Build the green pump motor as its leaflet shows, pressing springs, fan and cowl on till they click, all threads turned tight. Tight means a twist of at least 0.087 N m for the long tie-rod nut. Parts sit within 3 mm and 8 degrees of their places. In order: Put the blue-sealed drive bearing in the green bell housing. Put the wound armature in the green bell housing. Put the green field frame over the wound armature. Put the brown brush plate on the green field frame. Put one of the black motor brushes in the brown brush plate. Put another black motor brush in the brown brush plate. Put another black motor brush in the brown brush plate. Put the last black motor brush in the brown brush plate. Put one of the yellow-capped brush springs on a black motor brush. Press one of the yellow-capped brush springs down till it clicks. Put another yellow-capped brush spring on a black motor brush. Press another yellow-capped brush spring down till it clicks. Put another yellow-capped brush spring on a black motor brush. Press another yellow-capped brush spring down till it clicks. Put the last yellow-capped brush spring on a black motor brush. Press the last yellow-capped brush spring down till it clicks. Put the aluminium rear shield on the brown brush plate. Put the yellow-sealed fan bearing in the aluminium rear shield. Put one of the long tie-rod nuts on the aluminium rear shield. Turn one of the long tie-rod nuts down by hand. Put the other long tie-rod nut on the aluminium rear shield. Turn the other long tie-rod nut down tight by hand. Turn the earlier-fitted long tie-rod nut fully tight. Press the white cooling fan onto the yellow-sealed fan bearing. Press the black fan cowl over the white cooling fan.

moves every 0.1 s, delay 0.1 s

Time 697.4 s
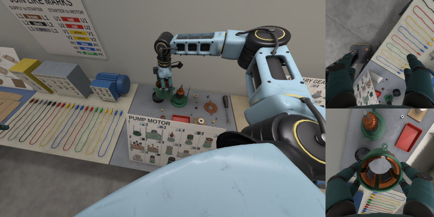C557 R504613362500600500527500404081t519452631i519549631m481549631r481452631e570545328 L376584270500600500457500590112t519566631i519434631m481434631r481566631e378543194 E474557

R557480525500496499500e529498488
R555488528500497500500e524500489
R547494528e515502493
R536499525e507503497
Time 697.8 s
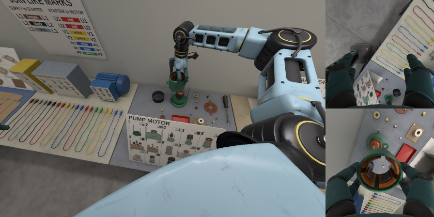C557 R523608371500600499532499405081t519452631i519549631m481549631r481452631e581544323 L376584270500600500457500590112t519566631i519434631m481434631r481566631e378543194 E474557

R523500518e501503500
R511498510e497501502
Re496498502
hold
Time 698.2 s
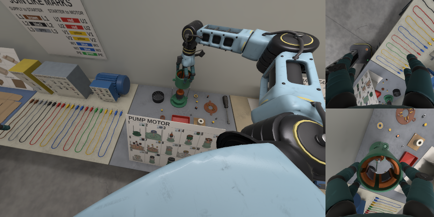C557 R531610378500600499532499405081t519452631i519549631m481549631r481452631e583546322 L376584270500600499457500590112t519566631i519434631m481434631r481566631e377542194 E474557

hold
hold
R499509498
R498523499500500500500
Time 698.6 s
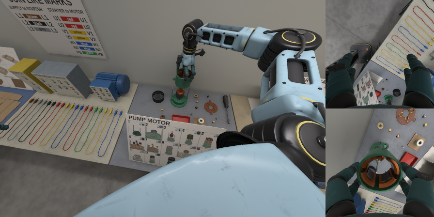C557 R531609378500600500532500405081t519452631i519549631m481549631r481452631e583545322 L376583270500600500457500590112t519566631i519434631m481434631r481566631e378542194 E474557

R498535499
R499535499
R500528498
R501517497
